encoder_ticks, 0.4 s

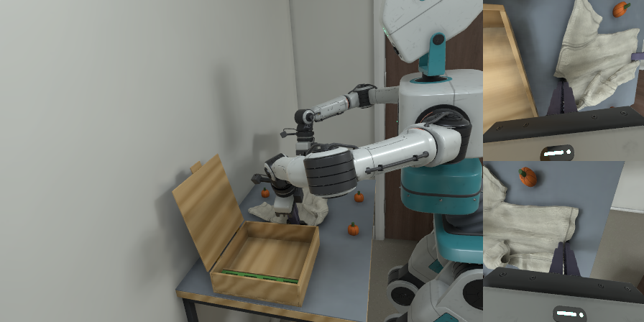R joints 80 43 -87 96 -90 77 49, 482 -158 20, -1 21 -98, 5 -98 -21, 4. L joints 96 53 -112 108 -75 53 49, 437 151 25, 1 -42 -91, 5 -91 42, 3. Torso joints 309. Base. Camera 120 1075 609, 43 -83 -34, -90 -41 -14
2960,2536,1053,3135,1027,2929,2600,4,3145,2656,775,3277,1200,2654,2608,3,309,0,0,2048

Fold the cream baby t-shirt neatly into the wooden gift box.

2960,2542,1054,3135,1029,2931,2594,33,3144,2662,776,3277,1203,2654,2599,19,309,0,0,2048
